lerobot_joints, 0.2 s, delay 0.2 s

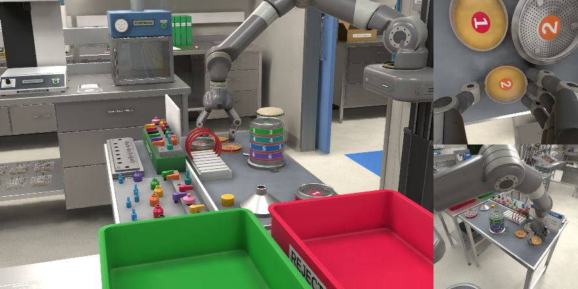R joints 45 63 38 84 -62 56 5, 653 -222 25, 2 0 -100, 98 -19 2, 79, tips 0 -51 176, 30 45 178, 0 51 178, -30 44 178. Torso joints 885. Base. Camera 962 1497 539, -17 -94 -30, -98 18 -1
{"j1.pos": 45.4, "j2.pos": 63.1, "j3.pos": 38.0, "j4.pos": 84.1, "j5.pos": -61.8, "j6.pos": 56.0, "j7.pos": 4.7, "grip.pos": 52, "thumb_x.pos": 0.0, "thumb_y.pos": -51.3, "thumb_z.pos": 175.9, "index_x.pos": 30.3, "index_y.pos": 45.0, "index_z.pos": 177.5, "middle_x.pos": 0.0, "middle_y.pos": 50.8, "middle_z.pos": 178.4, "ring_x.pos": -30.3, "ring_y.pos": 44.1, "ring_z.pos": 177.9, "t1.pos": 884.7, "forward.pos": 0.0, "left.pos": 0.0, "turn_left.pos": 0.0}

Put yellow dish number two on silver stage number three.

{"j1.pos": 45.7, "j2.pos": 61.9, "j3.pos": 38.3, "j4.pos": 84.5, "j5.pos": -61.3, "j6.pos": 56.8, "j7.pos": 4.1, "grip.pos": 41, "thumb_x.pos": 0.0, "thumb_y.pos": -40.3, "thumb_z.pos": 174.9, "index_x.pos": 30.3, "index_y.pos": 38.8, "index_z.pos": 177.7, "middle_x.pos": 0.0, "middle_y.pos": 39.3, "middle_z.pos": 177.1, "ring_x.pos": -30.3, "ring_y.pos": 40.0, "ring_z.pos": 177.9, "t1.pos": 884.7, "forward.pos": 0.0, "left.pos": 0.0, "turn_left.pos": 0.0}
